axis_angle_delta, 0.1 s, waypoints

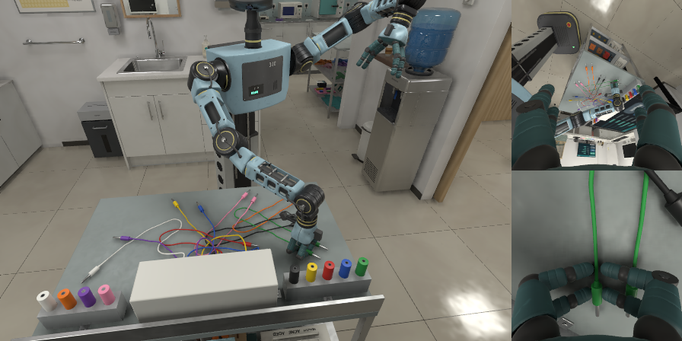R 593 -207 -7, 0 -1 -100, -26 97 -1, 7, tips 19 -11 109, 19 12 109, -19 13 109, -19 -13 109. L 452 228 466, -1 -41 -91, 100 -3 0, 112, tips 19 66 131, 19 -66 131, -19 -66 131, -19 66 131. Base. Camera 991 -684 734, -66 49 -57, 60 80 -1

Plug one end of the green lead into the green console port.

right position: -0.1 0.1 -0.2; rotation: 0.49 0.06 -0.87 0.7; gripper: 0.0; thumb: 0.0 0.4 0.0; index: 0.0 -0.5 0.0; middle: 0.0 0.1 0.0; ring: 0.0 -0.1 0.0
left position: 0.1 0.0 0.0; rotation: 0.35 0.35 -0.87 0.2
base: 0.0 0.0 0.0
